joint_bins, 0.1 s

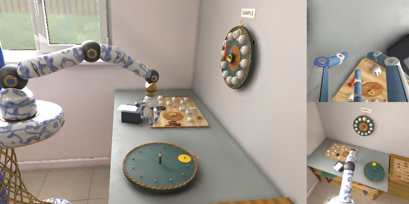R joints -12 67 2 55 -2 58 -76, 662 144 73, 0 1 -100, 0 100 1, 54, tips 0 -35 146, 30 18 147, -30 18 147. Torso joints 582. Base. Camera 520 -1008 660, 12 92 -38, 99 -12 3

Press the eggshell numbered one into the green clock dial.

128 129 128 127 128 129 128 97 128 128 128 128 128 128 128 128 128 128 130 130 128
